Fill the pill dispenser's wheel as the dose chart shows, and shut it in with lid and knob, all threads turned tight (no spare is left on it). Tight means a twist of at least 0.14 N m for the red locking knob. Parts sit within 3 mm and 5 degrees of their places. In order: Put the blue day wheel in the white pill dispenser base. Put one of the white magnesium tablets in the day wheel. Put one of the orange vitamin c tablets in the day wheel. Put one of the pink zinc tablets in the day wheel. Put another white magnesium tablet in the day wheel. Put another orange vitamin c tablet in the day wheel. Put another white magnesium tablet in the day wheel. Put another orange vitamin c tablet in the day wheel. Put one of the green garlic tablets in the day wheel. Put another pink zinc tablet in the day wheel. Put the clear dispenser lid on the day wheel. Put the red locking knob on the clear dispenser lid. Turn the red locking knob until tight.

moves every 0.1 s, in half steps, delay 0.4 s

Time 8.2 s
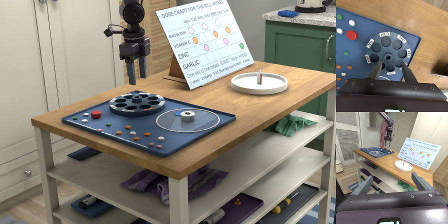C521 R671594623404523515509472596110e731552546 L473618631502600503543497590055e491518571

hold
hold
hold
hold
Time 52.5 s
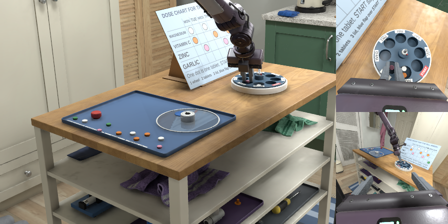C521 R671594623404523515509472596110e731552546 L565631668517584551595500468013e504528595

hold
L498506504500500500506
hold
hold
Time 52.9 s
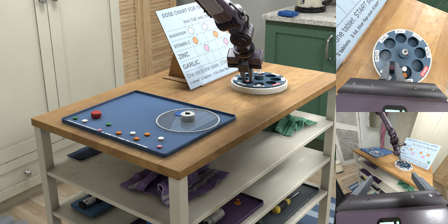C521 R671594623404523515509472596110e731552546 L565631668517584551595500468013e504528596

hold
hold
hold
hold
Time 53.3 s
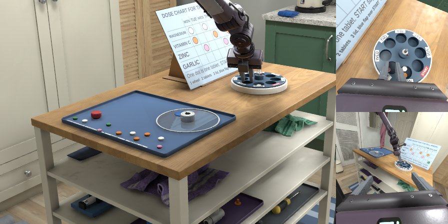C521 R671594623404523515509472596110e731552546 L565631668517584552595500468018e504528596

hold
L496500502502488500487
L494496502506472502500
L494498502510462502500
L494504502512458501500
L492506502514458501500
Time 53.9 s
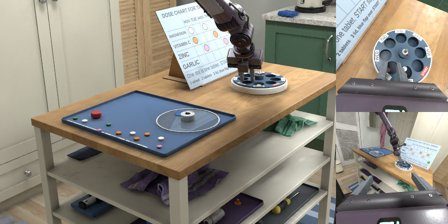C521 R671594623404523515509472596110e731552546 L565631668517584552595500468025e504528596

L492504500518458499500
L494504500518460497500
L494504502516466499488
L496504502512482499500
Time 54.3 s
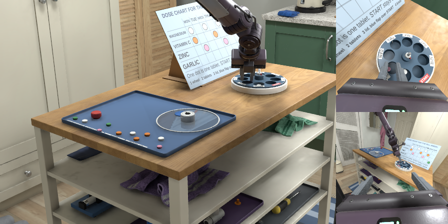C521 R671594623404523515509472596110e731552546 L564630668499580561600503498011e506532595

L498506502504494500500
L498510506
L498518506
L498520504
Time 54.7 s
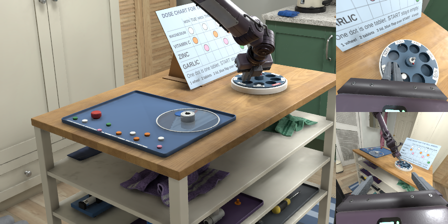C521 R671594623404523515509472596110e731552546 L563630667482572568597500525000e509537596

L500518504
L504512506
L508508506
L510508508
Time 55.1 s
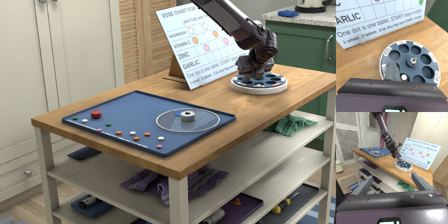C521 R671594623404523515509472596110e731552546 L562632668481571568596500527000e510538597

L512508507
hold
L504506504
L502496504
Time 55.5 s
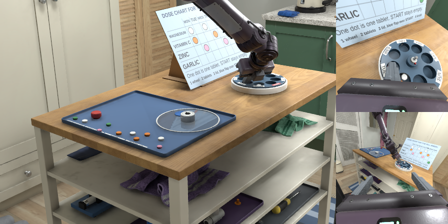C521 R671594623404523515509472596110e731552546 L563633668481571568596500527000e511539597

L500486504498502498500
L492486502488502495500
L486492499478500493526
L486498499482500495500
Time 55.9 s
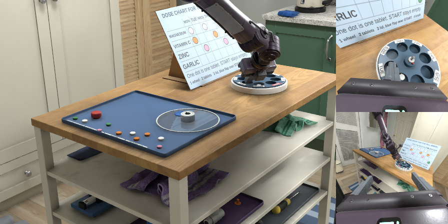C521 R671595623404523515509472596110e731552546 L565633668481571568596500527000e511539598

hold
hold
hold
hold
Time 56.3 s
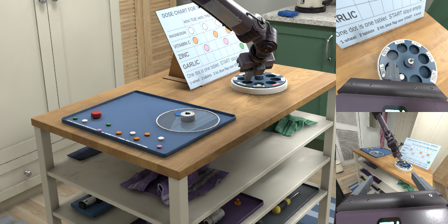C521 R671594623404523515509472596110e731552545 L563629668484578560597500526000e508538594

hold
hold
L500502504506500502486
L500502506512500503500
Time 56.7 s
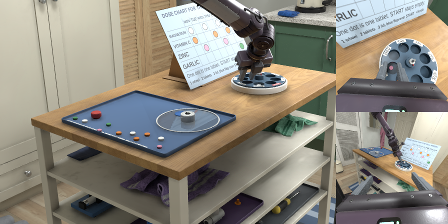C521 R671594623404523515509472596110e731552546 L563629668484579559597500526026e508538594

L502506504516500505500
L498508504516500505500
L496506504510500504500
hold
hold
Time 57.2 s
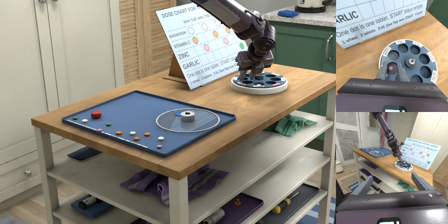C521 R671594623404523515509472596110e731552546 L563629668483575564597500526026e509538595

L498504504500500500488
hold
hold
hold
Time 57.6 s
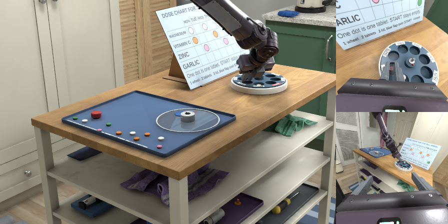C521 R671594623404523515509472596110e731552546 L563630668481571568597500526012e509538596

hold
L500510506
L500518506
L498522504
L498520502
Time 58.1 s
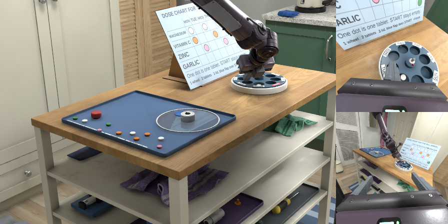C521 R671594623404523515509472596110e731552546 L563630668481571568597500526000e509538596

L500514502
L504510502
L506510504
L508510504
